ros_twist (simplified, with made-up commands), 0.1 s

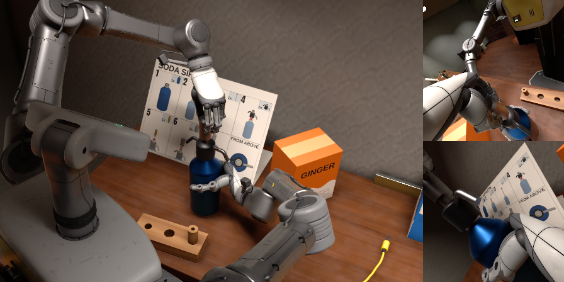R 573 270 127, -59 79 -18, 80 60 0, 72, tips 11 4 133, 25 95 135, 8 89 137, -10 96 132. L 584 254 312, 1 -2 -100, 28 96 -1, 30, tips 15 -26 134, 25 -73 136, 7 -72 136, -11 -44 71. Base. Camera -215 -567 1212, 54 54 -64, 72 -69 3

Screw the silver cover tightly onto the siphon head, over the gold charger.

right_twist: {linear: {x: 0.000, y: 0.000, z: 0.000}, angular: {x: 0.00, y: 0.00, z: 0.00}}
right_gripper: {position: 0.057}
right_thumb: {thumb_x: 0.000, thumb_y: 0.000, thumb_z: 0.000}
right_index: {index_x: 0.000, index_y: 0.000, index_z: 0.000}
right_middle: {middle_x: 0.000, middle_y: 0.000, middle_z: 0.000}
right_ring: {ring_x: 0.000, ring_y: 0.000, ring_z: 0.000}
left_twist: {linear: {x: 0.001, y: 0.003, z: -0.003}, angular: {x: 0.01, y: -0.03, z: -0.44}}
left_gripper: {position: 0.012}
left_thumb: {thumb_x: 0.000, thumb_y: -0.039, thumb_z: -0.011}
left_index: {index_x: -0.005, index_y: 0.021, index_z: 0.000}
left_middle: {middle_x: 0.000, middle_y: 0.020, middle_z: -0.004}
left_ring: {ring_x: 0.000, ring_y: 0.000, ring_z: -0.010}
cmd_vel: {linear: {x: 0.000, y: 0.000}, angular: {z: 0.00}}
